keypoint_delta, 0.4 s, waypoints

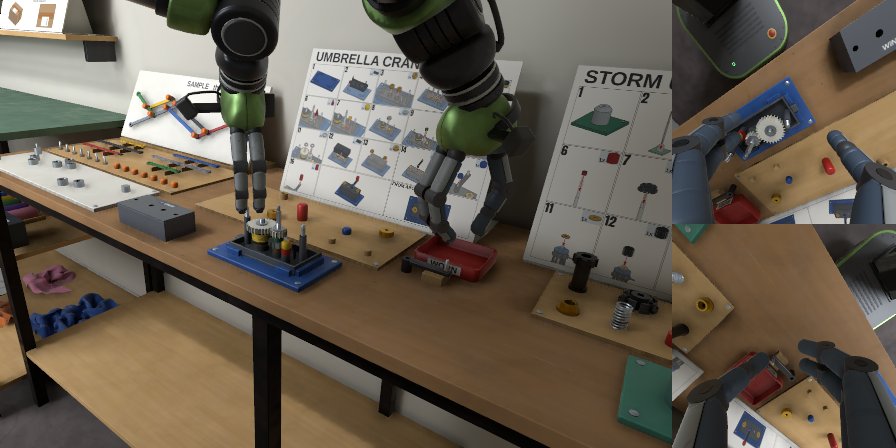R 157 192 499, 0 100 0, -94 0 -35, 31, tips 0 -25 145, 12 23 146, -12 23 146. L -120 201 627, 0 100 0, -29 0 96, 95, tips 0 57 146, 12 -55 147, -12 -55 147. Base. Camera 302, 2 37 93, 100 -5 0

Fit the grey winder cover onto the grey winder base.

R500501499500499501500499502t500501500i500500500m500500500 L460502519461499456538500546t500491500i500510500m500511500 B500500500
